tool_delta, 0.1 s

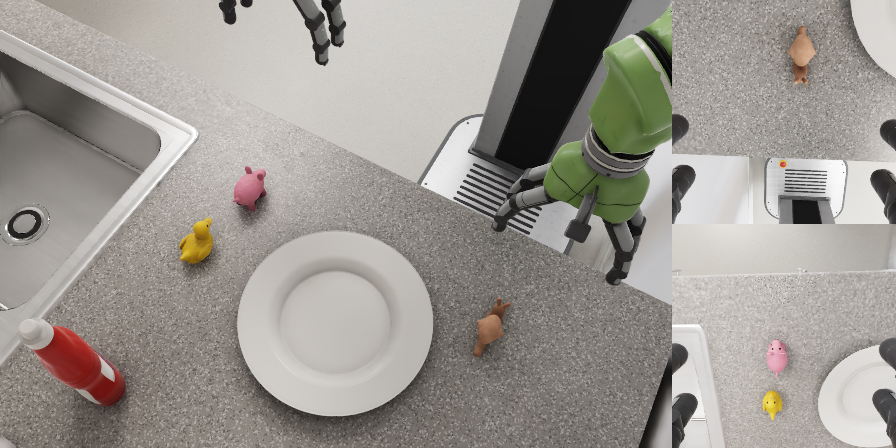R -71 550 584, -2 100 -3, 86 0 -51, 120, tips 18 -68 147, 18 68 147, -18 68 147, -18 -68 147. L 255 627 325, -1 100 -6, -86 2 50, 120, tips 18 68 147, 18 -68 147, -18 -68 147, -18 68 147. Camera 827, -1 88 48, 100 1 0

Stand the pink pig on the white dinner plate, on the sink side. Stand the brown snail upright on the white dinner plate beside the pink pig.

R467493523500487501483t500509499i500489499m500489499r500511499 L525516490506517498483t500491500i500511500m500511500r500489500
